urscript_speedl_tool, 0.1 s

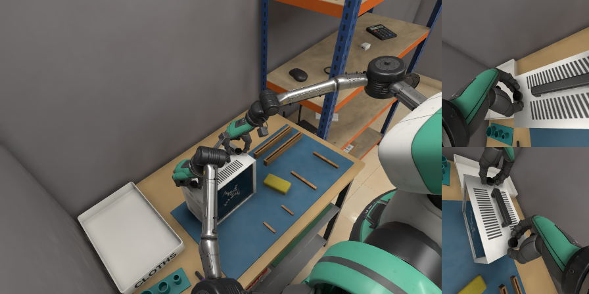R -9 730 676, 1 100 0, -99 1 10, 30, tips 15 25 124, 24 70 125, 6 69 125, -10 41 66, -21 39 60. L -159 730 543, 1 100 0, 86 -1 -51, 30, tips 15 -24 124, 23 -69 125, 6 -70 125, -10 -41 66, -21 -39 60. Base. Camera 957, -7 72 69, 100 10 0

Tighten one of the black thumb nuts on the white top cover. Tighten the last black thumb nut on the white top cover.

speedl(in_tool([0.000, 0.000, 0.000, 0.00, 0.00, 0.00]), a=5) # right
rq_move(178) # right
set_thumb([-0.001, 0.011, 0.000]) # right
set_index([0.000, -0.015, 0.000]) # right
set_middle([0.000, -0.016, 0.000]) # right
set_ring([0.000, 0.000, 0.000]) # right
set_little([0.000, 0.000, 0.000]) # right
speedl(in_tool([0.000, 0.000, 0.000, 0.00, 0.00, 0.00]), a=5) # left
rq_move(179) # left
set_thumb([-0.001, -0.021, 0.000]) # left
set_index([0.000, 0.016, 0.000]) # left
set_middle([0.000, 0.016, 0.000]) # left
set_ring([0.000, 0.000, 0.000]) # left
set_little([0.000, 0.000, 0.000]) # left
set_base([0.000, 0.000, 0.00])
